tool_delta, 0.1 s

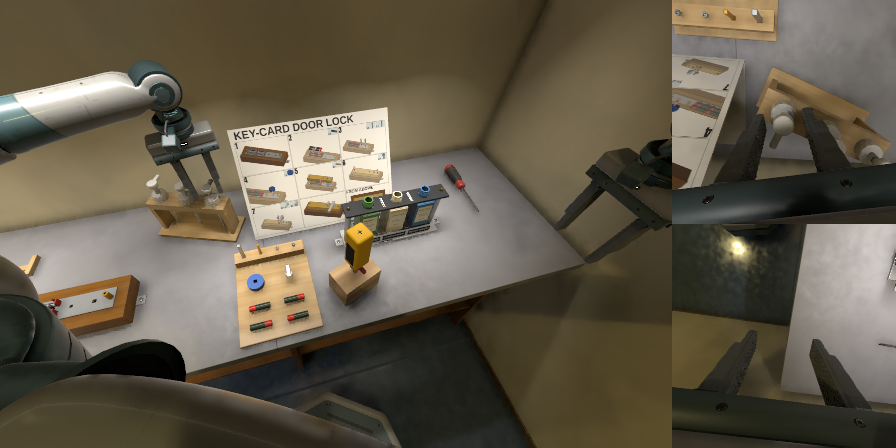R 464 441 312, 0 100 0, -26 0 97, 68. L -324 499 504, 0 100 -1, -89 0 -46, 47. Base. Camera 661, 0 78 62, 100 0 0

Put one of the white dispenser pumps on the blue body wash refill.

R500500500500500500500 L500500524500500500500 B500500500
